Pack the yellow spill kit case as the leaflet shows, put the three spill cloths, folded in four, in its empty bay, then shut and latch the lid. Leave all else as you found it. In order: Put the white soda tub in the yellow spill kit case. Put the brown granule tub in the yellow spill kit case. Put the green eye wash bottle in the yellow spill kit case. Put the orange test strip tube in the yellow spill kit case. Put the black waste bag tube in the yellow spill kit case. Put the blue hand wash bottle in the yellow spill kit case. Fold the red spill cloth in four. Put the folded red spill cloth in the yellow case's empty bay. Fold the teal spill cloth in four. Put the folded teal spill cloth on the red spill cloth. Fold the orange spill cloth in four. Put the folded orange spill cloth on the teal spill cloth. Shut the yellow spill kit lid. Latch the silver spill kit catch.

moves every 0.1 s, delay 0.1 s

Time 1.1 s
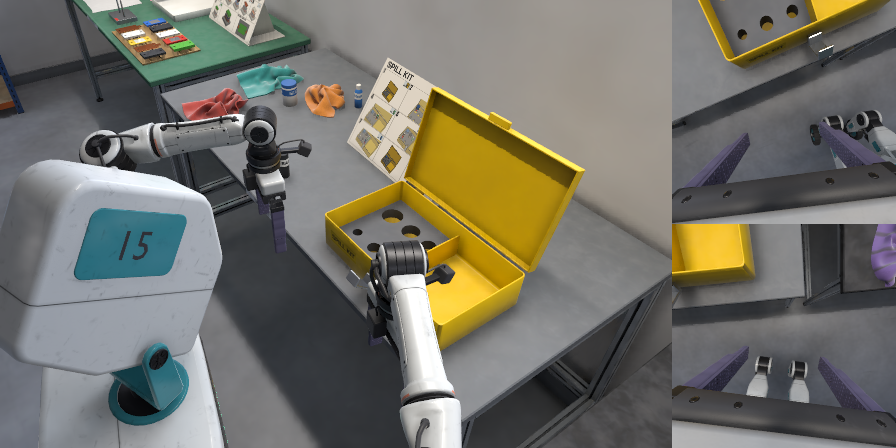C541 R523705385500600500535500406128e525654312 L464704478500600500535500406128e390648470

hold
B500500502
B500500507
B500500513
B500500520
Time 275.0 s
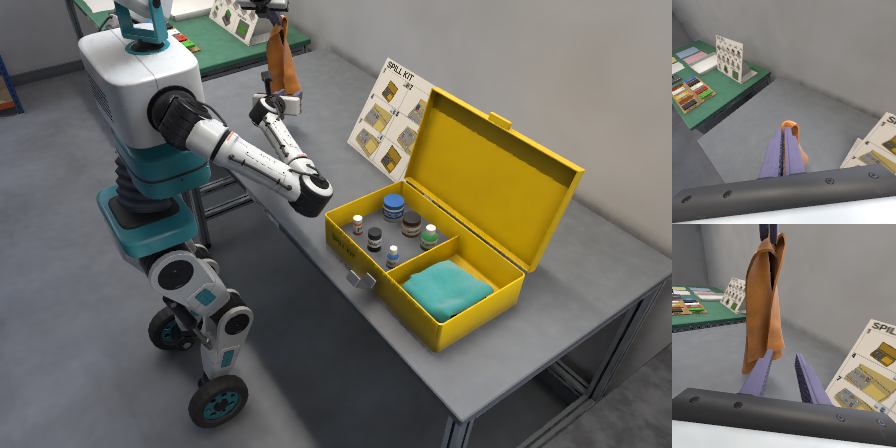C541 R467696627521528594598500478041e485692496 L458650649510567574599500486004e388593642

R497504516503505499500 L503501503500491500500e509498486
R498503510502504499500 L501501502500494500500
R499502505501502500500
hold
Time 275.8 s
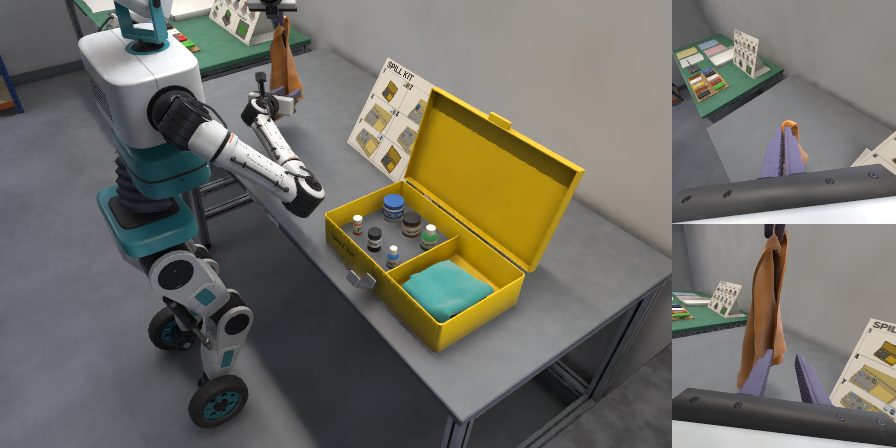C541 R466698633528524593596500471041e480701506 L459651650501567574600500498004e393593636

hold
hold
hold
hold
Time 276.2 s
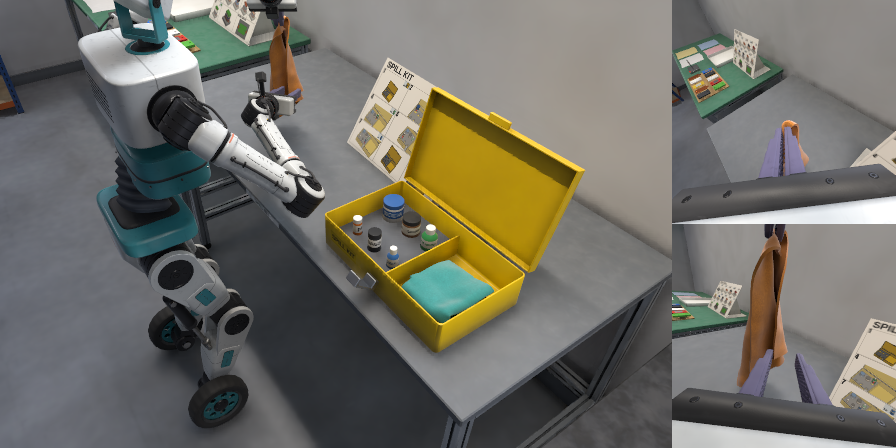C541 R466698633528524593596500471041e480701506 L459651650501567574600500498004e393593636

hold
hold
hold
hold
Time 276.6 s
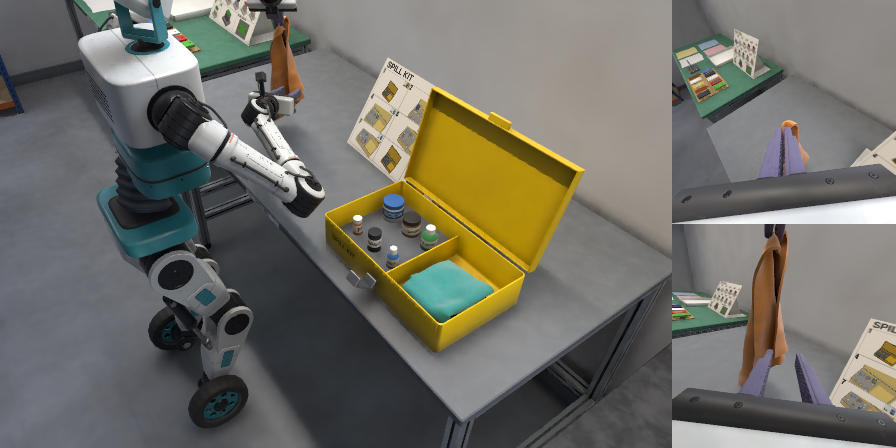C541 R466698633528524593596500471041e480701506 L459651650501567574600500498004e393593636

hold
hold
hold
hold
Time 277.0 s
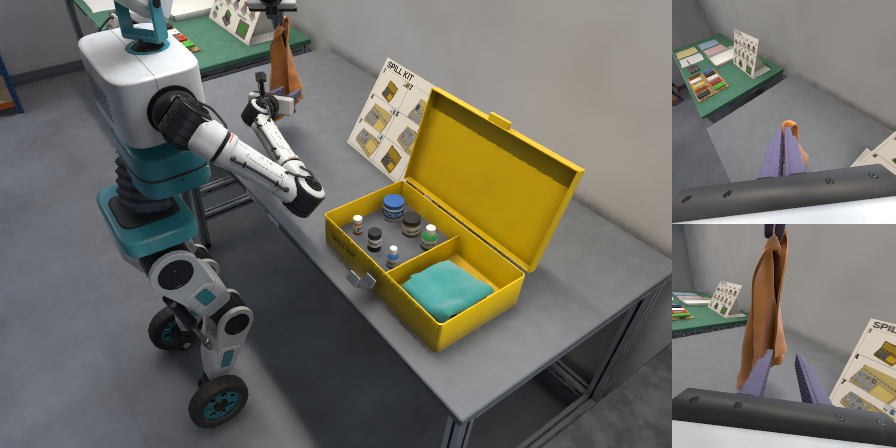C541 R466698633528524593596500471041e480701506 L459651650501567574600500498004e393593636

hold
hold
hold
hold
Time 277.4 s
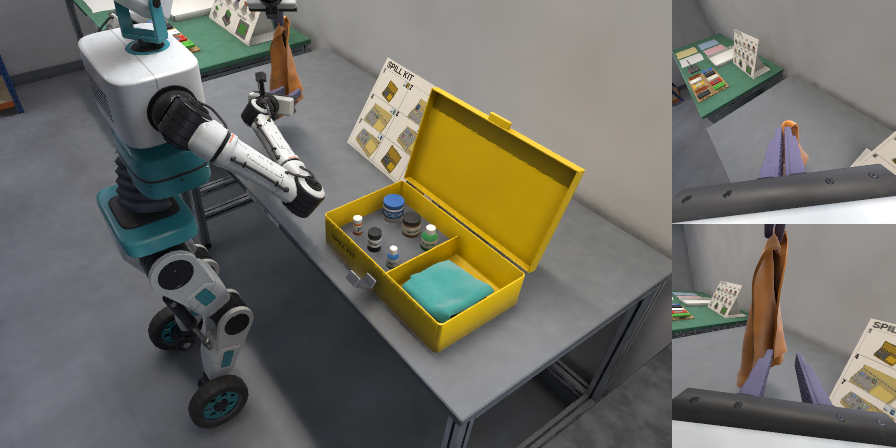C541 R466698633528524593596500471041e480701506 L459651650501567574600500498004e393593636

hold
hold
hold
hold
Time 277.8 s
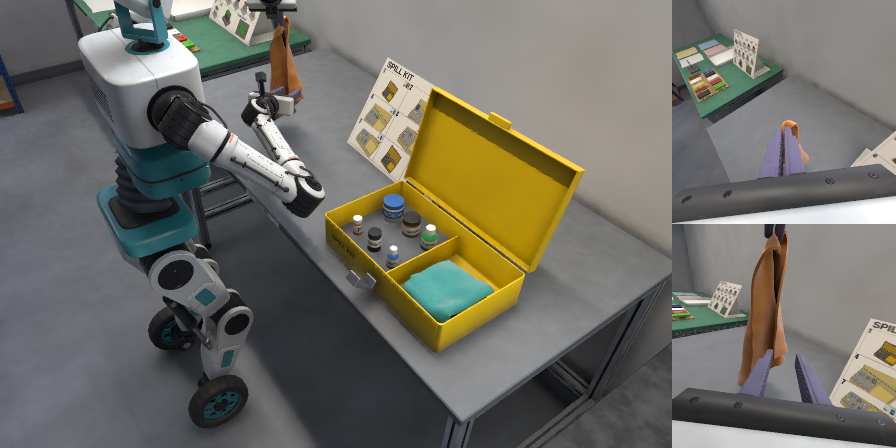C541 R466698633528524593596500471041e480701506 L459651650501567574600500498004e393593636

hold
R498501502500504500496
R497503504501508499491
R495504507501512499500
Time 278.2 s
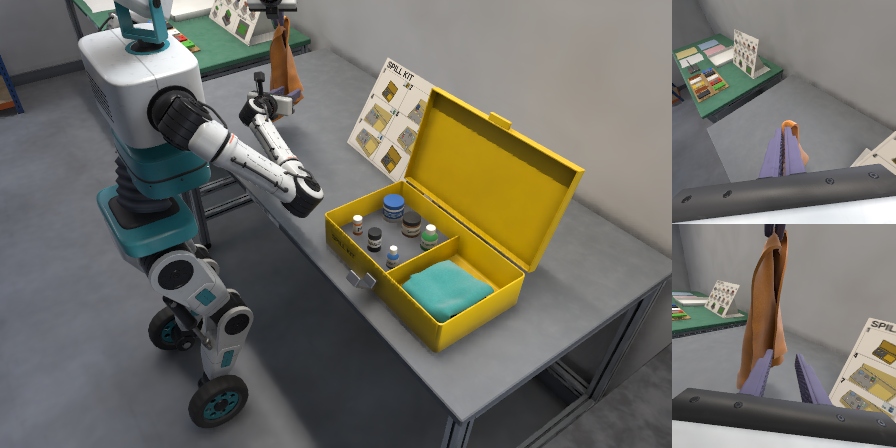C541 R465698634532524592595500467041e479702507 L459651650501567574600500498004e393593636

R493505507502515499486
R492505507502516499500
R493505507502516499497e471517533
R496504508502515499500
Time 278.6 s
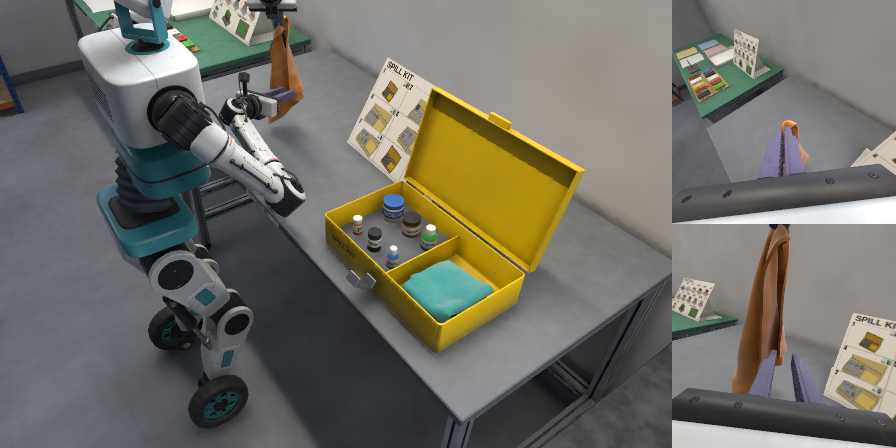C541 R462701637551521583585500448024e468712519 L459651650501567574600500498004e393593636

R501504510502513499500
R506503511501510499500
R511501511501507499500
R513500510
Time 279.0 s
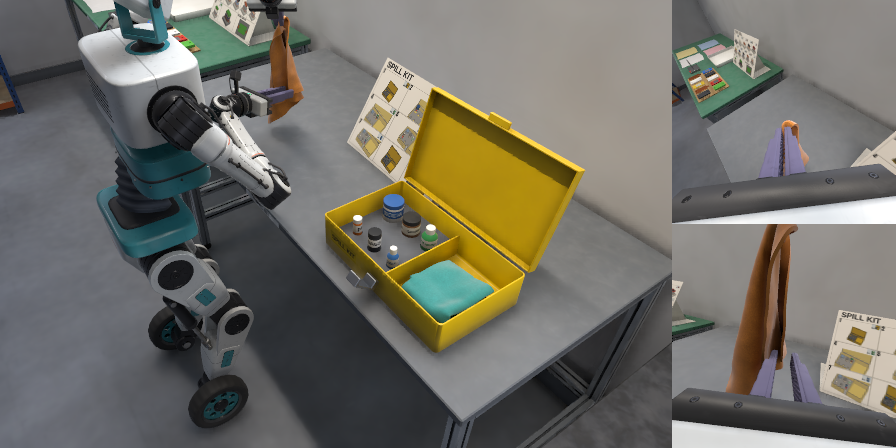C541 R464702642566518573574500432024e457715533 L459651650501567574600500498004e393593636

R512500510
R509500508
R506501505
R503500502
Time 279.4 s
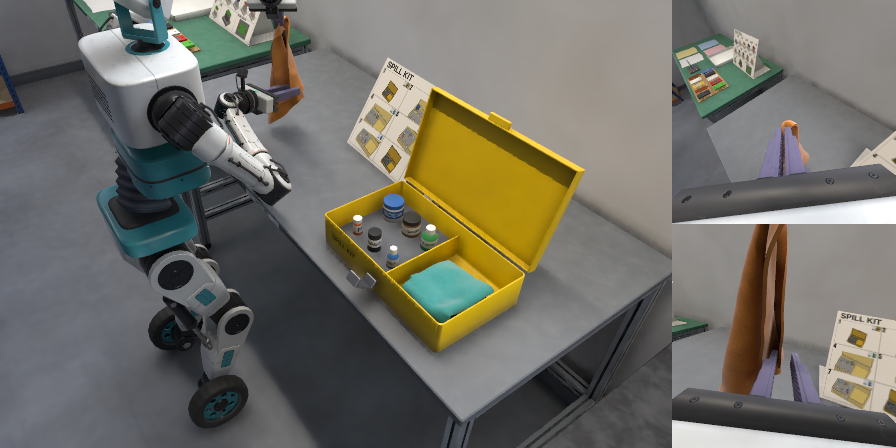C541 R468702645567517572573500432024e458714534 L459651650501567574600500498004e393593636

hold
hold
hold
hold
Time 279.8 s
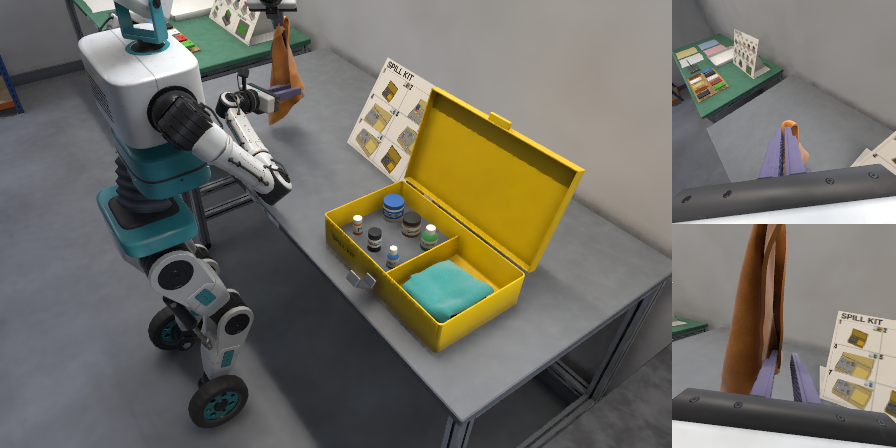C541 R469702645567517572574500432024e458714534 L459651650501567574600500498004e393593636

hold
hold
hold
hold
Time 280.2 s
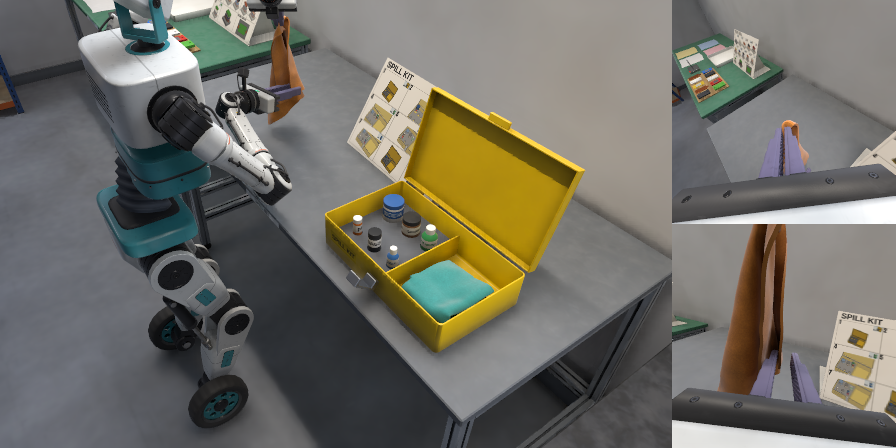C541 R469702645567517572574500432024e458714534 L459651650501567574600500498004e393593636

hold
hold
hold
hold
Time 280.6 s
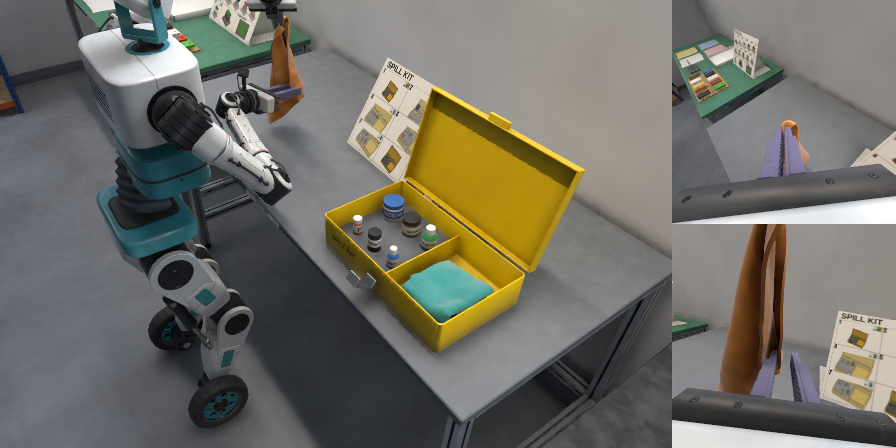C541 R469702645567517572574500432024e458714534 L459651650501567574600500498004e393593636

hold
hold
hold
hold
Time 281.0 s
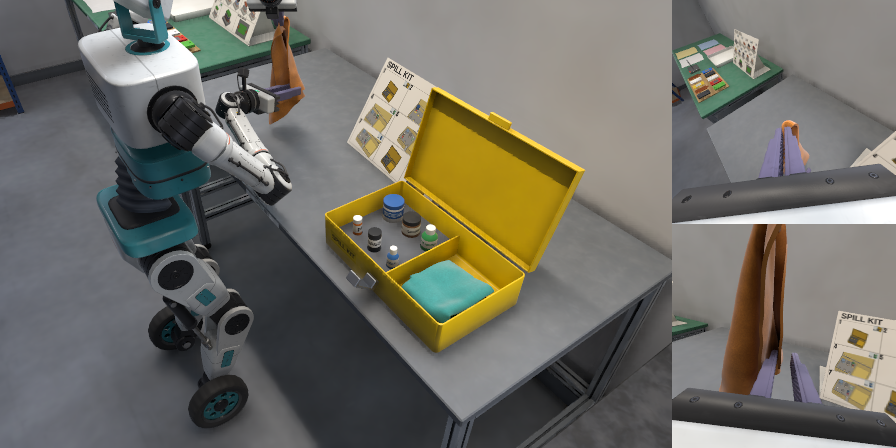C541 R469702645567517572574500432024e458714534 L459651650501567574600500498004e393593636

hold
hold
hold
hold
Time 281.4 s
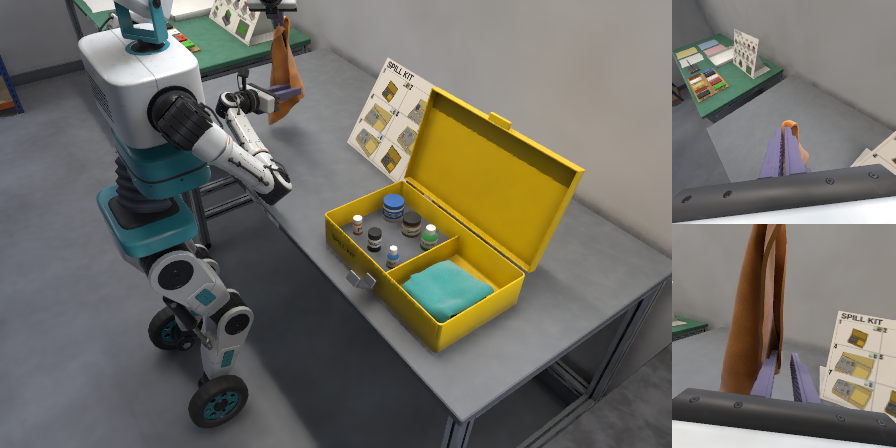C541 R469702645567517572574500432024e458714534 L459651650501567574600500498004e393593636

R500500501500500500490
R499500502500500500483
R499500502
hold
R500500501500500500497
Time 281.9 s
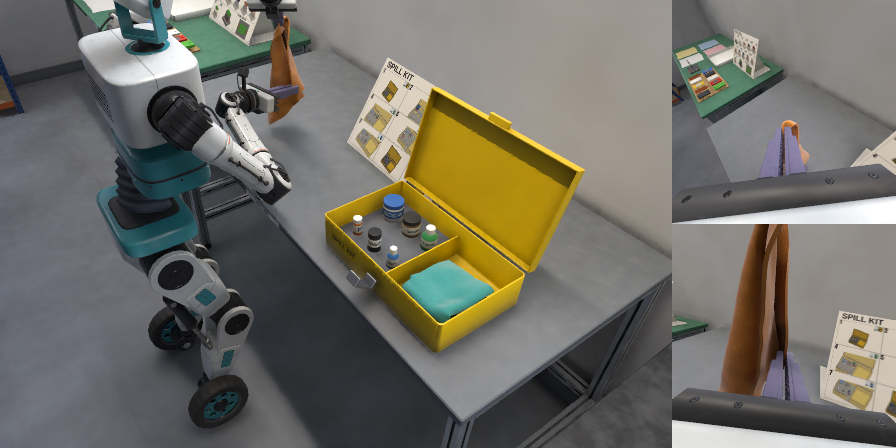C541 R468702646567517572574500432005e458714534 L459651650501567574600500498004e393593636

hold
R499500501
hold
hold
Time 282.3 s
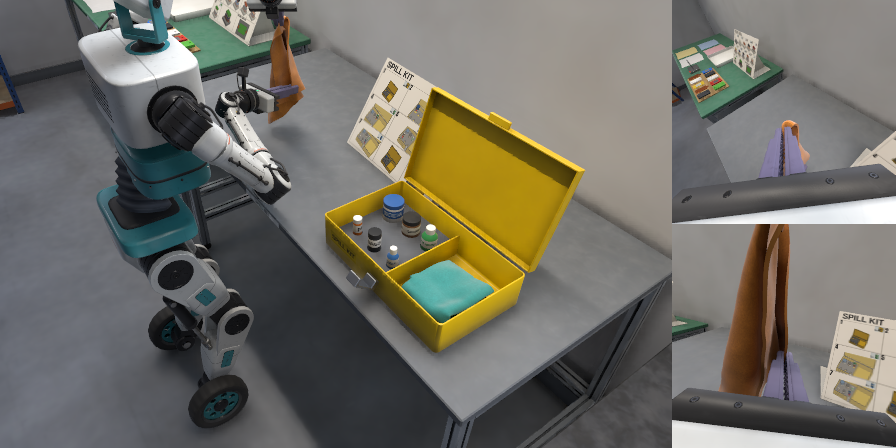C541 R468702646567517572574500432003e458714535 L459651650501567574600500498004e393593636

hold
hold
hold
hold
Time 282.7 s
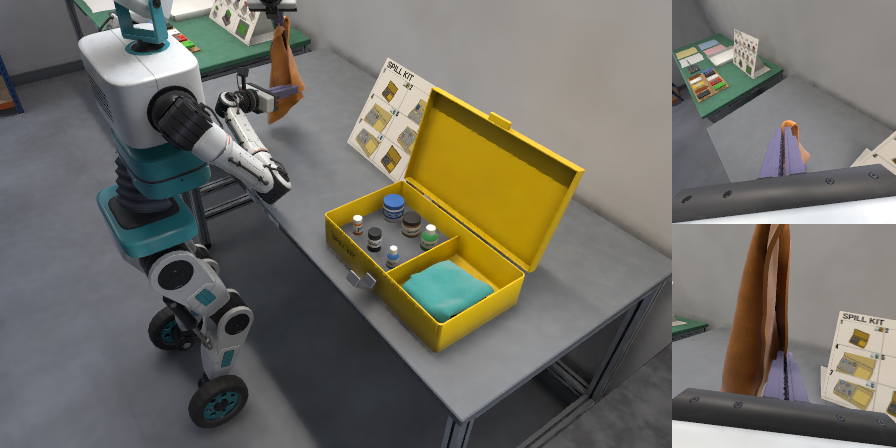C541 R468702646567518572574500432003e457714535 L459651650501567574600500498004e393593636

R501499497499497500500 L499499499500503500500
R502498494498494501500e514496487 L498499498500508500500
R502497490498491501500e520493481 L496499497500512500500
R502496488497489501500 L494499496500515500500
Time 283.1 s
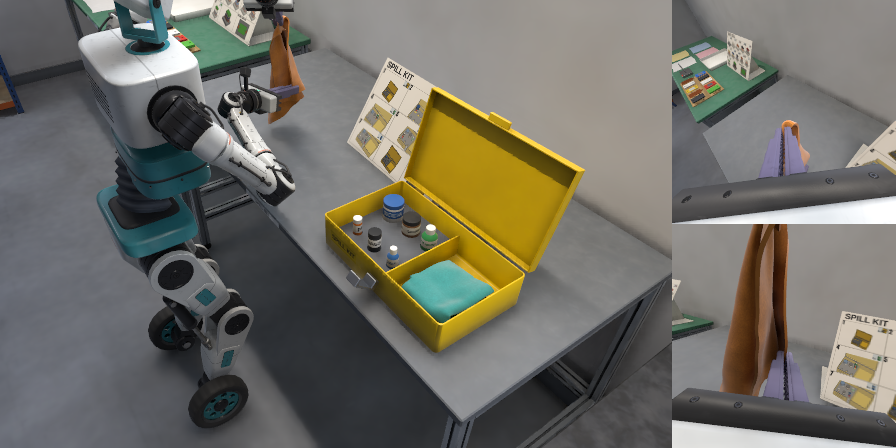C541 R469702644562519576578500437003e460713532 L458651650508567574600500490004e391592637

R502496487496488502500 L494499495500516500500
R502495487496487502500 L494499495500516500500
R502495487497487502500 L495499495500516500500
R502495487497488502500 L494499495500517501500
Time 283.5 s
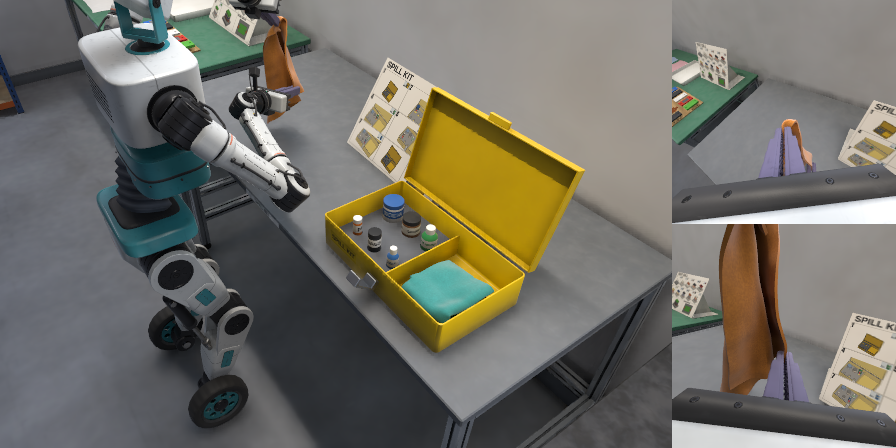C541 R470700639547525585588499452003e470709521 L456651648525567570594499466004e381590644

R502495487496488502500 L494499495500517501500
R502496487496487502500 L494500495500516500500e474503517
R501496486497487502500 L494500494500516500500e474505516
R501495485497488502500 L494500494500517501500e475508518
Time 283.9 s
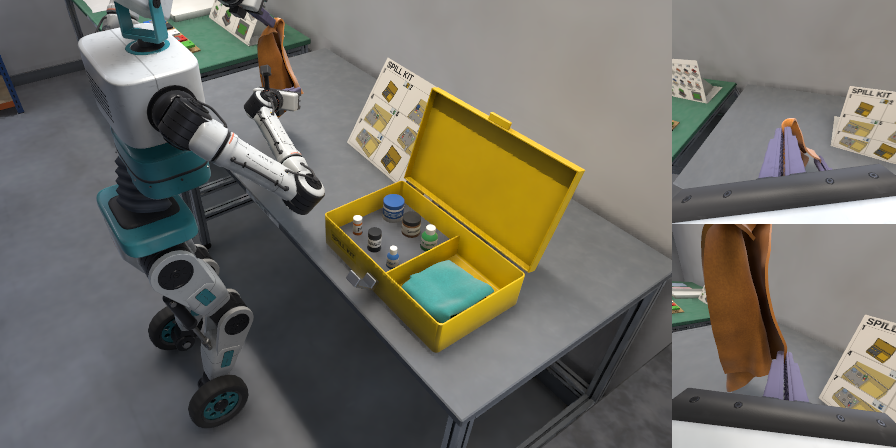C541 R470698633529531591595499469003e480701508 L453650646542566562583500444004e370591651

R501494485495488501500 L494500494499517501500
R500494484494488501500 L494501494499516500500
R500495482493488501500 L494501494500516500500
R500495481492489500500 L494501493500517500500
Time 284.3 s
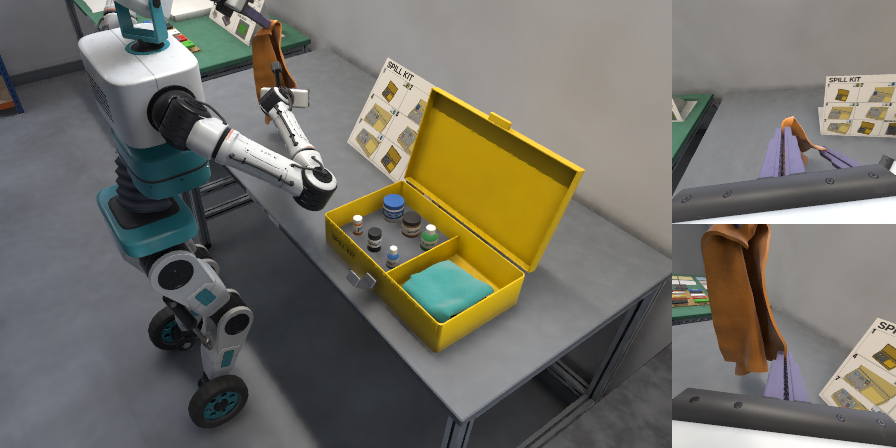C541 R471695626513538592599499487003e488688497 L450651643556567549566500425004e359596660

R499494481492489500500 L493502493500517500500
R499494480492489500500e508462480 L493502493500517500500
R500494480492488500500 L494502493500517500500
R499494480492488500500 L493503493500516501500
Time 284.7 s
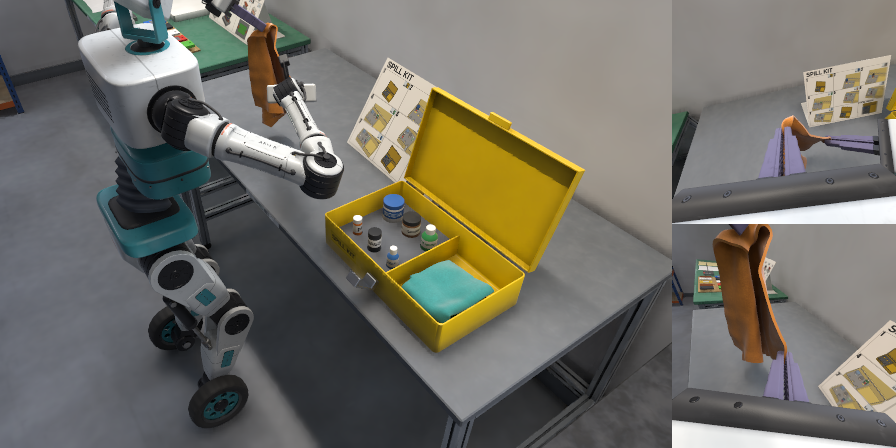C541 R471692617498548588600498503003e492673487 L448651640567566533544500410004e349605668

R499493481492489500500 L493503493500516501500e477520511
R498493480492489500500 L493503492500517500500
R497492480492490500500 L493504492499517500500
R497492481492491499500 L493505493499517500500
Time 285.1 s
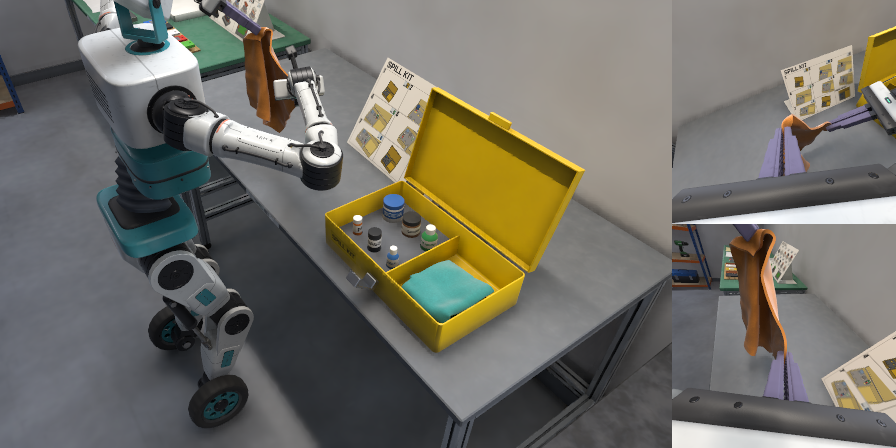C541 R470689607484559579598499521003e492661480 L444653636573567513518500402004e337617674

R497491481491491498500 L492506493500517500500
R497490480490492497500 L492507493500517500500
R496489480490493497500 L492507492500517500500
R496489480490494497500 L492508492500517500500
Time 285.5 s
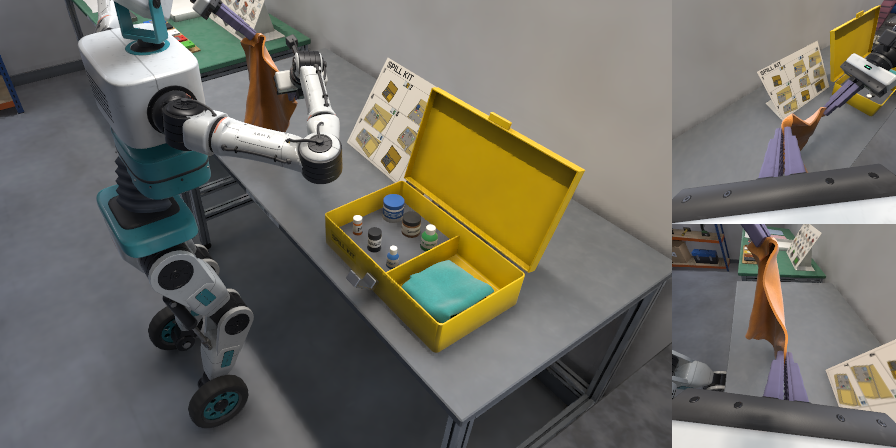C541 R469685599478569569595499532003e492657480 L441655633574567496495500400004e331626676

R497488481490494497500 L492508493500517500500
R497488481490493496500 L492509493500516500500
R495488481490493496500 L492509493500516500500
R495488482490494496500 L492509493500517500500
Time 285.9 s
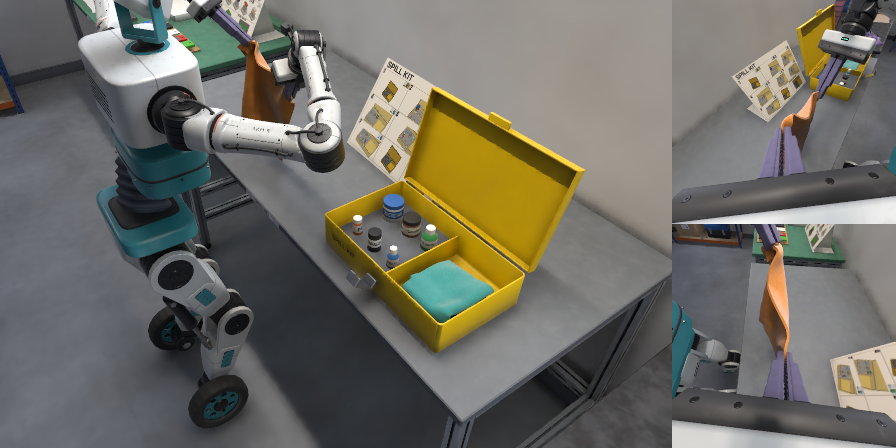C541 R467679590476580554591499542003e494650483 L437660629571567476468500405004e325637677

R495488484490495496500 L492510493500517500500
R495489486490495496500 L492512493500517500500
R494489487490495495500 L492512493501517500500
R494489487490496494500e501480515 L492513494501517500500
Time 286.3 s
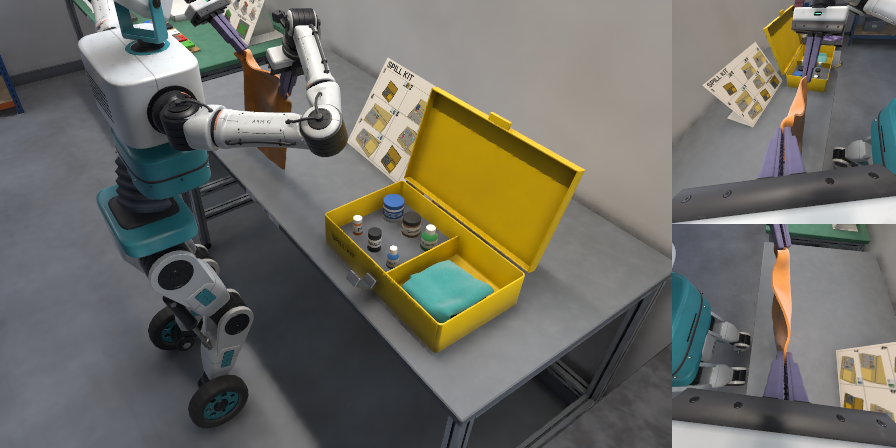C541 R465674584478588542588500548003e494645487 L434664627564566461448500415004e324640677

R493489488490496494500e500478516 L492513494500517500500
R493489488490496495500 L492514493500517500500
R493488489490496495500 L492514493501517500500
R493488489491496495500 L493513494500516500500e508496502
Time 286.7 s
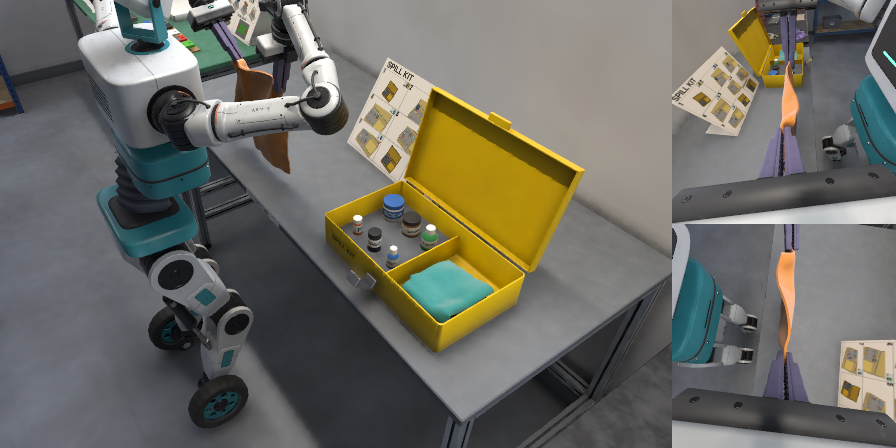C541 R463669578484595527585499553003e495637494 L431670624552567446428500431004e325642678

R495491492493497496500 L494510496500512501500
R497494495495498497500 L496507497501508500500
R498497497 L498504498501504500500
L499501500500502500500
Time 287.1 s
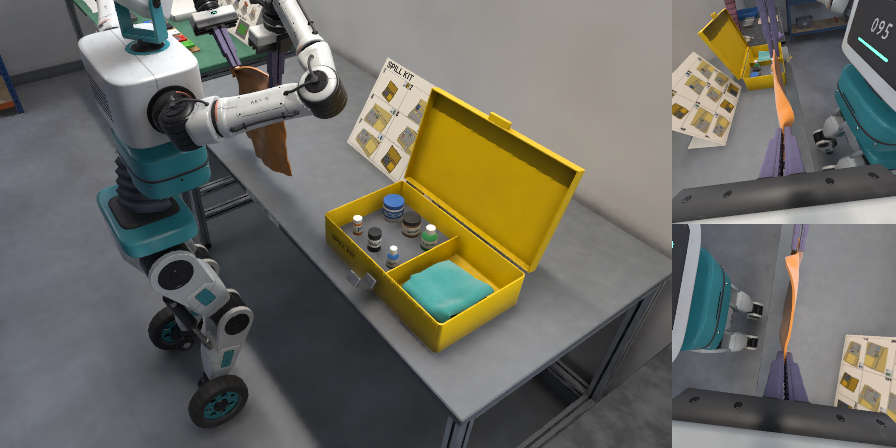C541 R461666575488598517583500556003e494631500 L428674622542567439418500443004e327641679

hold
hold
hold
hold
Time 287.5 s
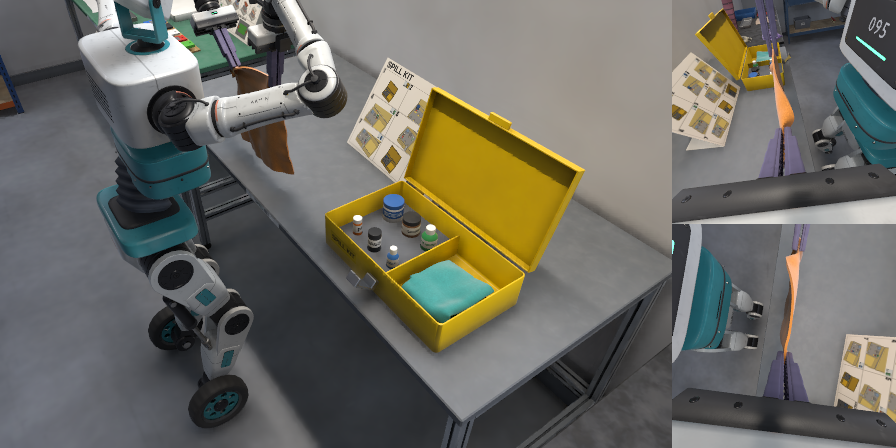C541 R460665575488598517583500556003e494630500 L428674622542567439417500444004e328641679

hold
hold
hold
hold
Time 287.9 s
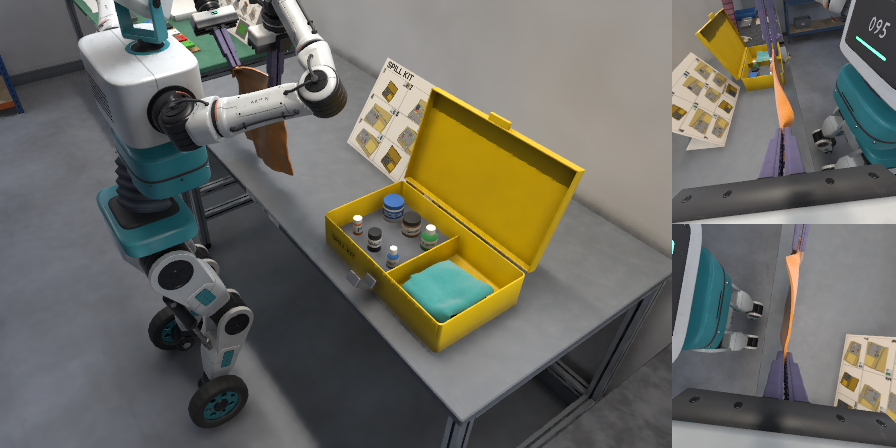C541 R460666575488598517583500556003e494630500 L428674622542567439417500444004e328641679

hold
hold
hold
hold
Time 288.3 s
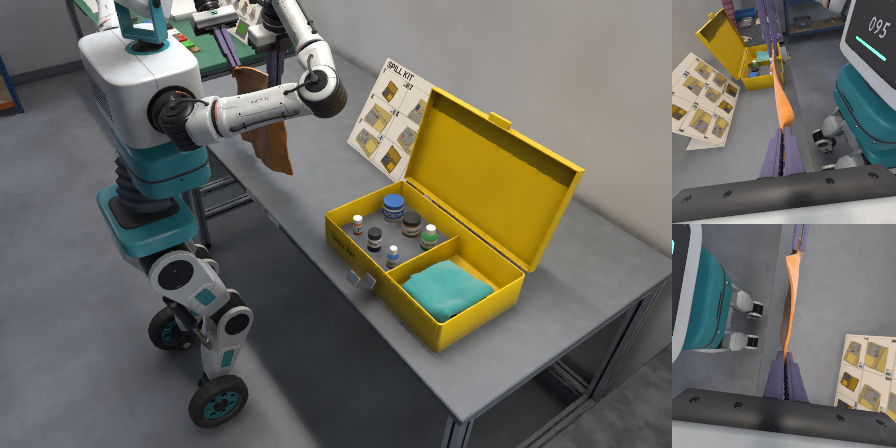C541 R460666575488598517583500556003e494630500 L428674622542567439417500444004e328641679

hold
hold
hold
hold
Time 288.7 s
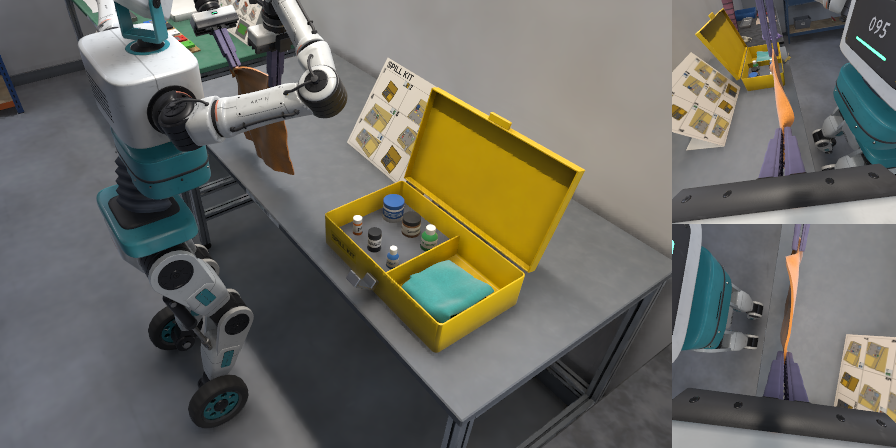C541 R460666575488598517583500556003e494630500 L428674622542567439417500444004e328641679

R501506499 L500504500
R501513498 L500510500
R502519498 L500515501
R504522498 L501518502
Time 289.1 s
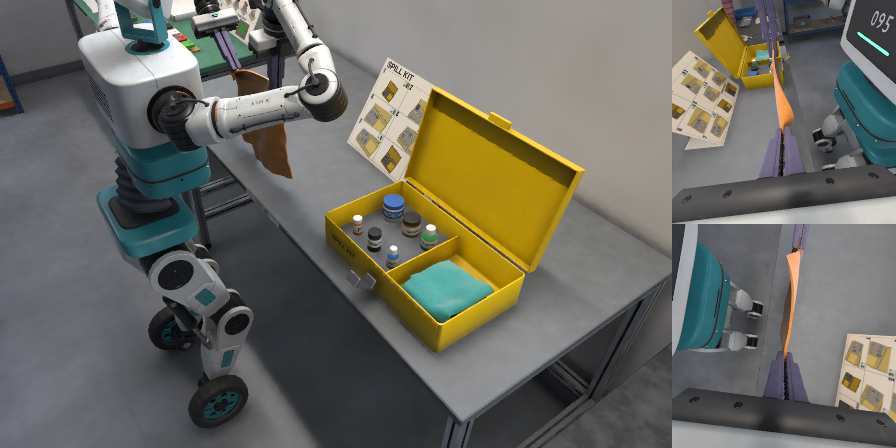C541 R461669575489598518583500556003e494632499 L428677622542567439417500444004e328641679

R509524502 L506520505
R515524506 L513521510
R521522512 L520520514
R525520516 L525519517
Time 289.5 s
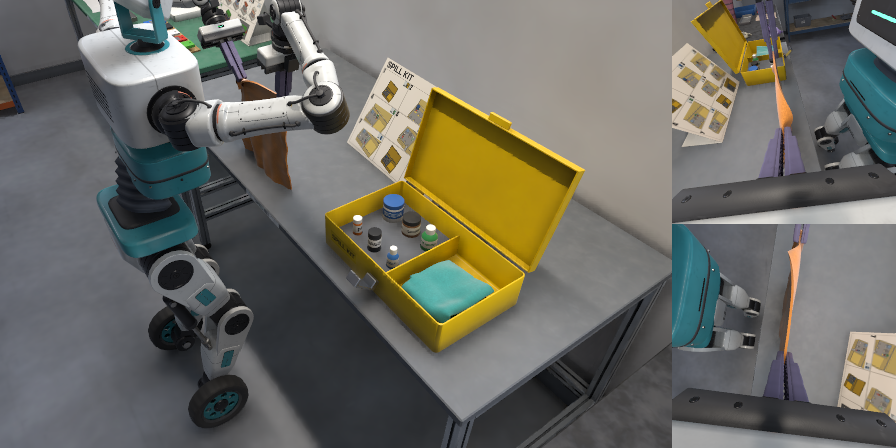C541 R466680576488598517583500556003e495638497 L432685625542567438417500444004e329643680

R526520518e502508508 L527520518
R526521518e502508507 L526521518
R525523516e502511507 L524523517
R524525516e502512508 L524525516
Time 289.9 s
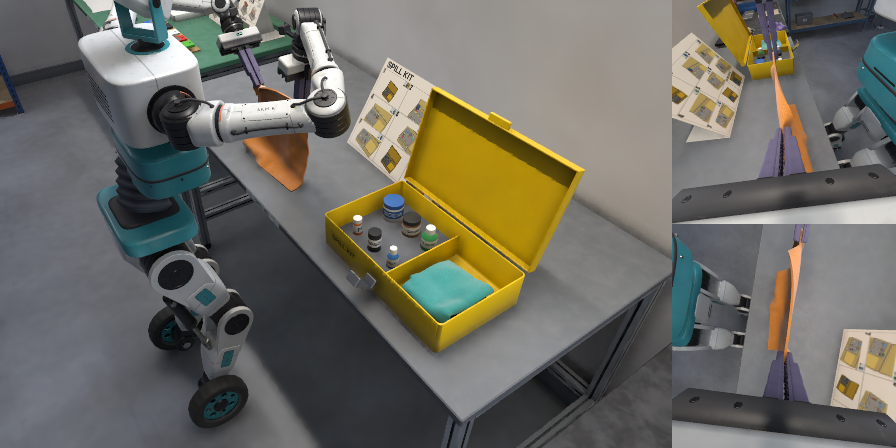C541 R477689584488598517583501556003e496642501 L444694633541567438417500444004e340643682

R523526516e501510509 L523526515
R523526515e502512510 L523525515e525504501
R523525515e501512511 L522525515
R522525515 L523525515
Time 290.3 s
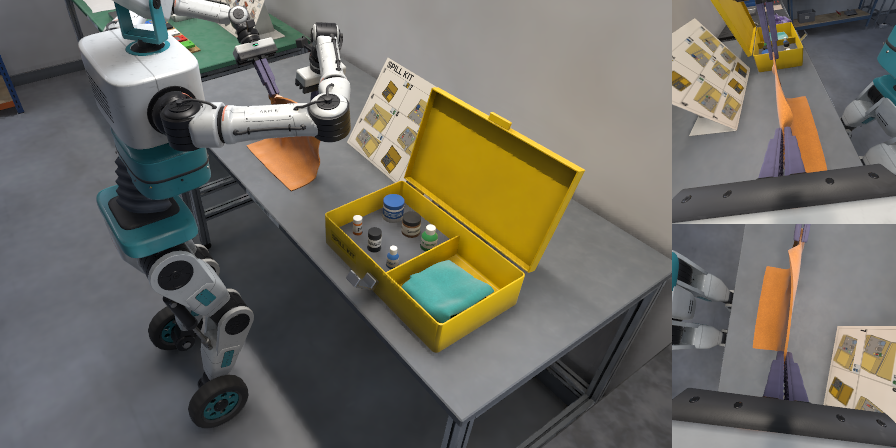C541 R487700591488598517583501556003e497648505 L454706640541567438417500444004e351645684

R522526515 L522527515
R523526515 L523526516
R523526515 L523525516
R522524515 L522524515
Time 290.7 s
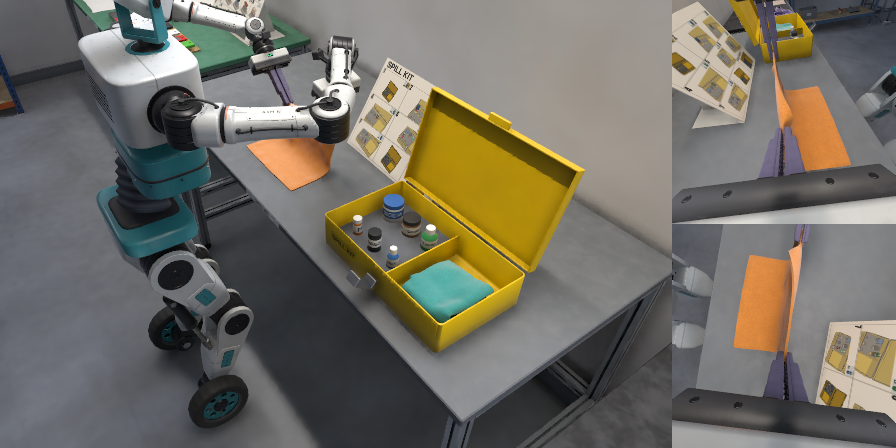C541 R497712597488598517583501556003e497653511 L464717647541567438417500444004e362650683

R516519511 L517519511
R511512507 L511513507
R505506504 L505506503
hold
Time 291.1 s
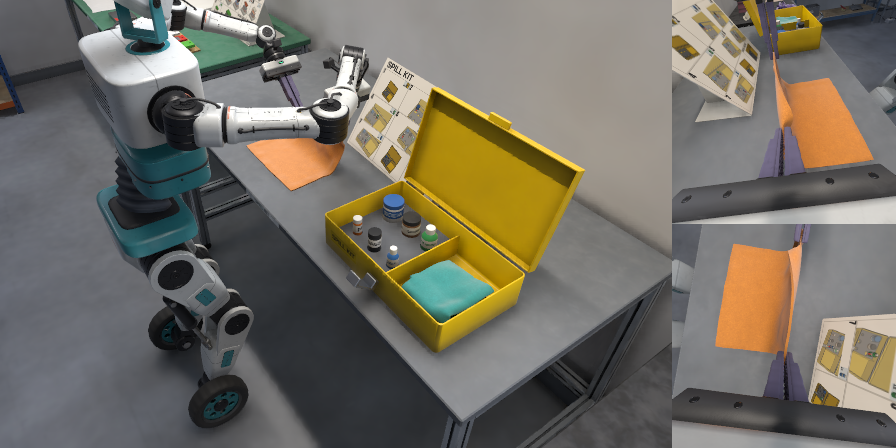C541 R503719602488598517583500556003e496657516 L470725651541567438417500444004e371656682

hold
hold
hold
R494498495501500498500 L495498497501500499500
R487497489503501496500 L490497493503501497500
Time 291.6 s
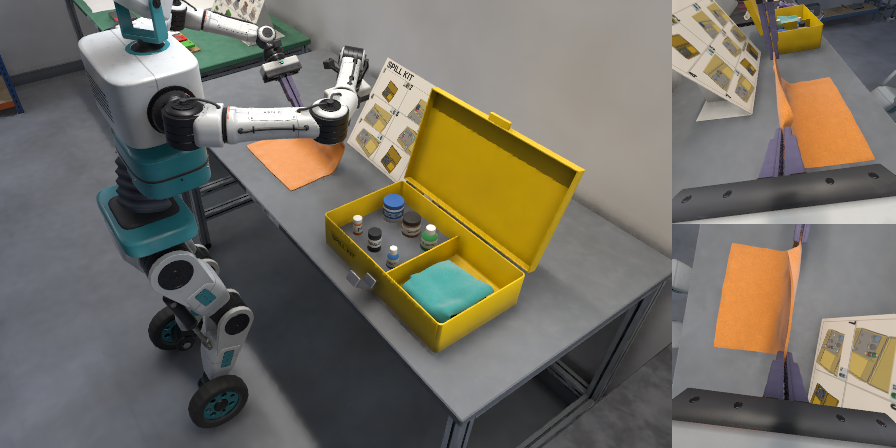C541 R503719602489598517583500556003e496657517 L470725651542567439417500444004e371656681

R480495484504501494500e502496470 L485496490505501496500
R475496481505501493500e501494467 L481497487506501495500
R473500481505500492500 L478500486506502494500
R472506481505500491500 L477503486506501493500
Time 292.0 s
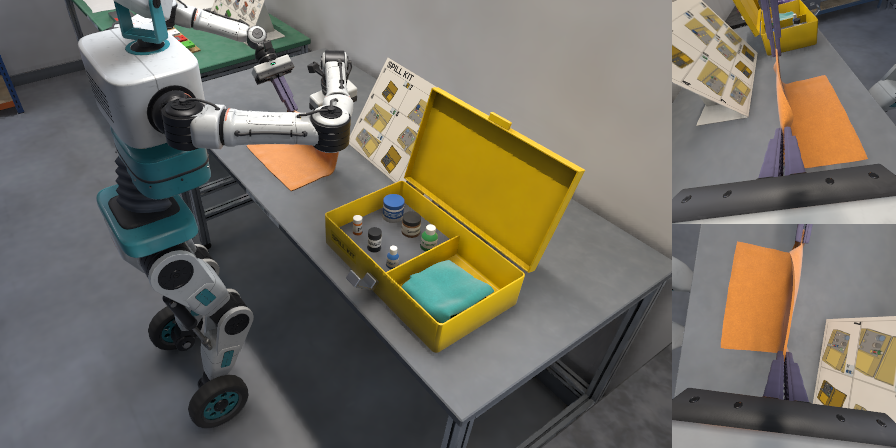C541 R494718595500597525583487554003e497656502 L463724646546569444417511445004e359654684

R473510482505500491500 L478506486506501492500
R474514482505500492500 L478510486505501491500
R476518483505500493500 L479513487504500492500
R477521484505500493500 L481515489504500493500
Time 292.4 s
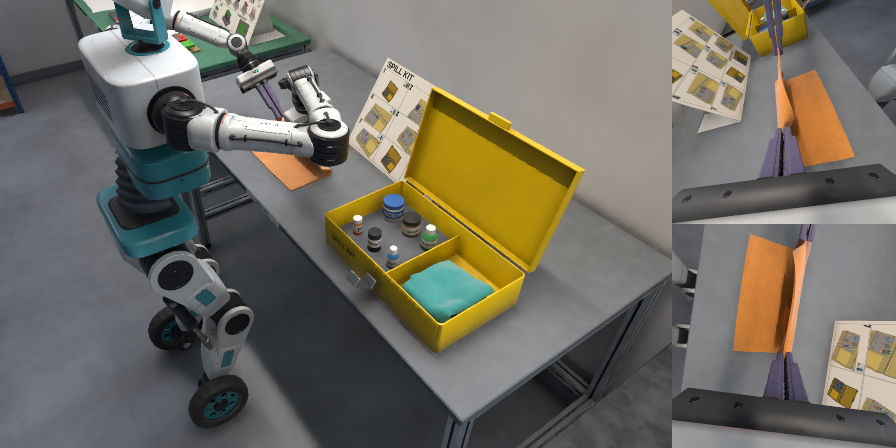C541 R484722588511594532581473552003e496658494 L454726640553568449418524447004e349654684

R481521488504499494500 L484516491504500495500
R485521490503499496500 L487516492503500496500
R488521492502500498500 L490516494502500497500
R489521493501500498500 L491516495502500497500e497503499
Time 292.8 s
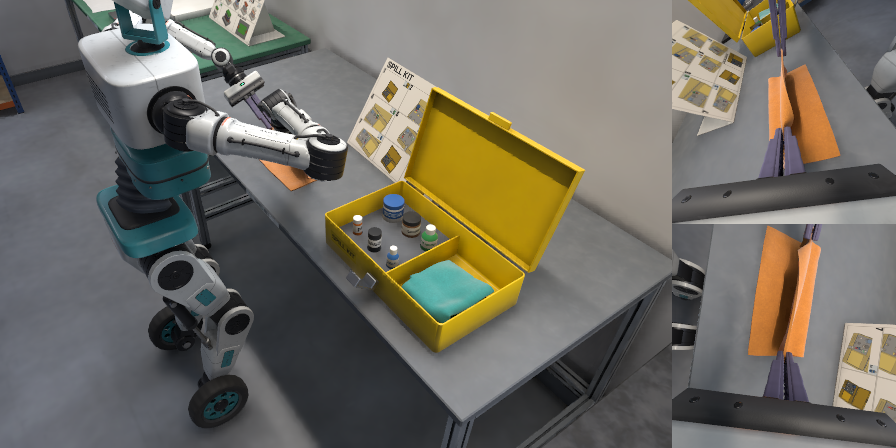C541 R475731582519591538578463551003e494664489 L447733636559566452421533448004e342657683

R490520494501500498500 L493516496
R492519495 L494515497501500498500
R494515496500500499500 L496511498
R496510497 L497506499
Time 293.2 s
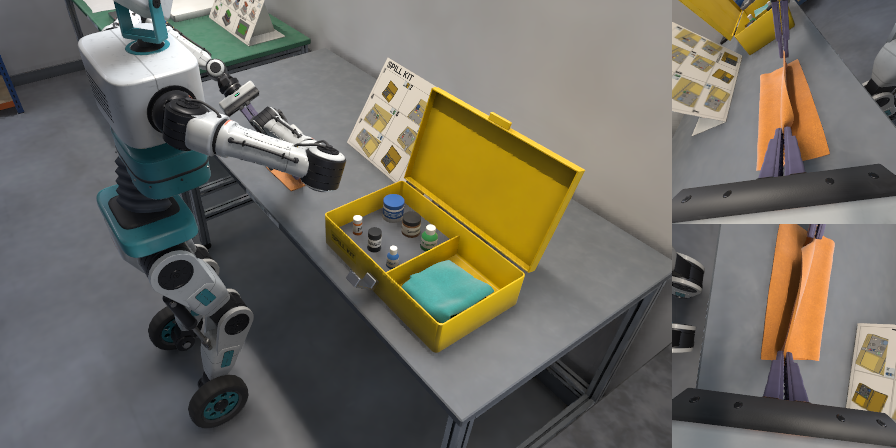C541 R471740579521590539577460550003e493670488 L444740634561564454422537449004e340659683

L499503499501500500500
R500502499
L500500500
R500500500
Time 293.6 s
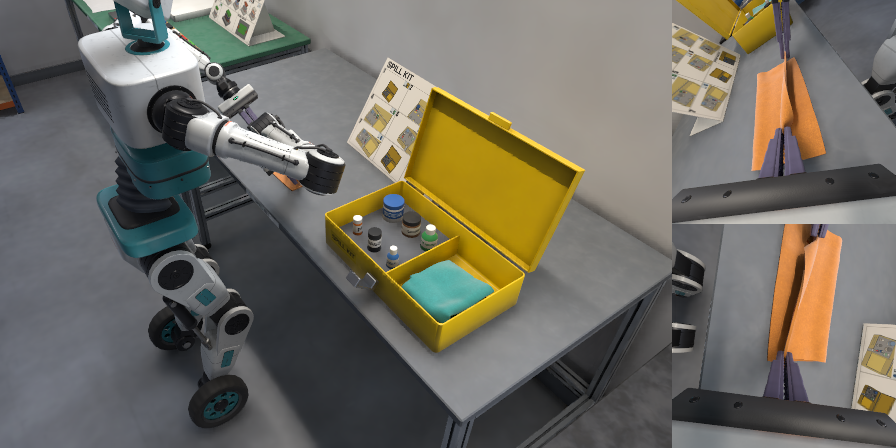C541 R470743578522590539577460550003e492671488 L443742633561565454422538449004e340659683

hold
hold
R499499500500500500510 L501496501
R498499499500500500519 L501491502499500501509
R496498497499500501500 L502487502499500502500
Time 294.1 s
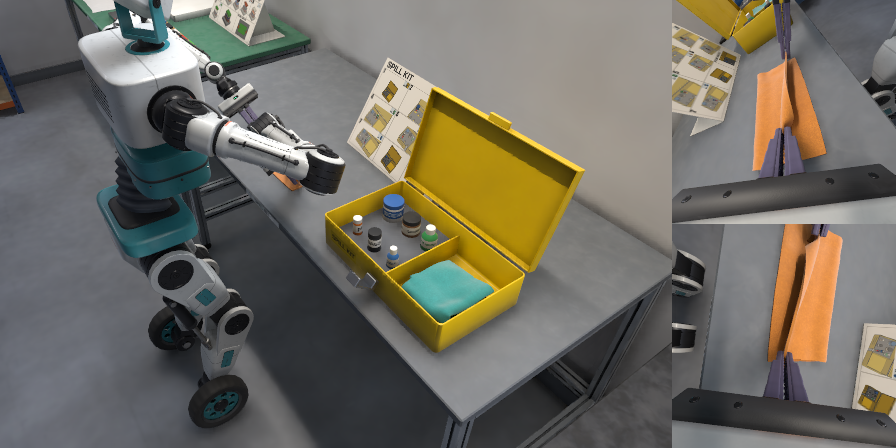C541 R469742578522590539577460550003e493671488 L443740634561565454422537449004e340659683

R495496496499500503500 L502485501498500502515
R494494495498500504500 L500488500498500502500
R492493495496500506500 L497491500499500502518
R493491496495500506500 L493489502499500502500
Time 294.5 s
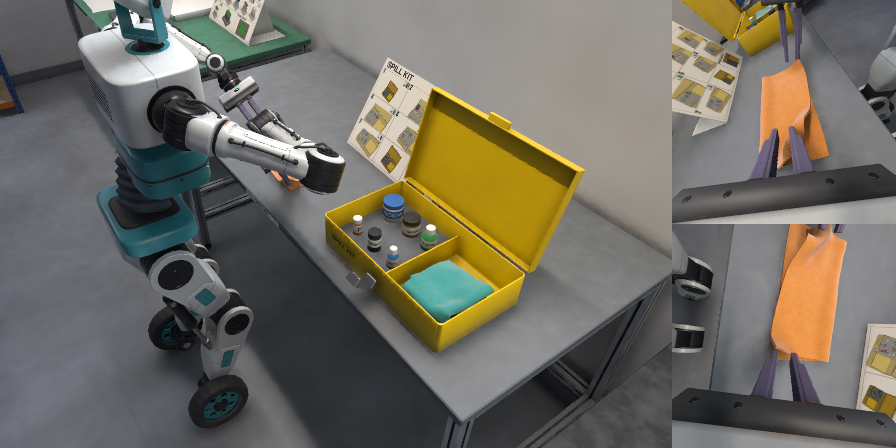C541 R467740576517592536579465551022e493670487 L444735634559565452421533448022e339657683

R495490497496500506500 L490484504498500503500
R496489498496500506500 L489479505498500504500
R497489499496500506503 L488478506497500504500
R497488502497502506500e503490506 L488479508498500505500
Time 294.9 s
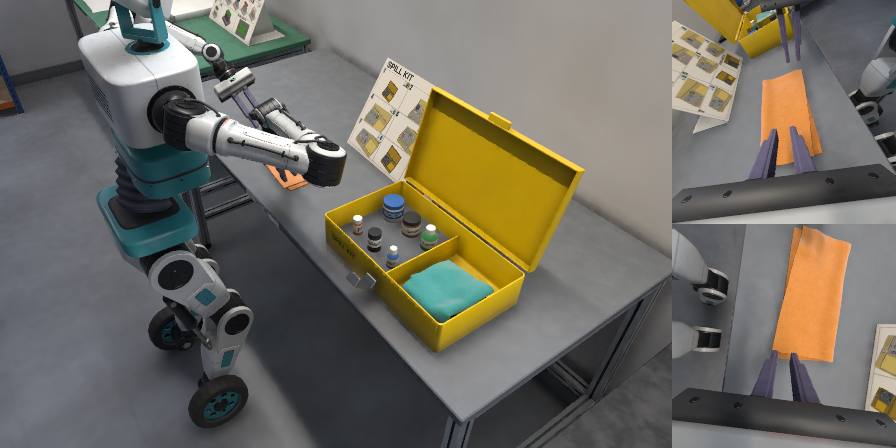C541 R465736575509595530581476553022e494666488 L439727636556567451420528447022e334655682

R498487505497506505508e504491511 L489481510499498506508
R499484510497511505500e505492518 L491483513500496507500
R499483515498514505514e505492522 L492486516500495509514
R499482517498516505500e504493525 L492488517500494509500
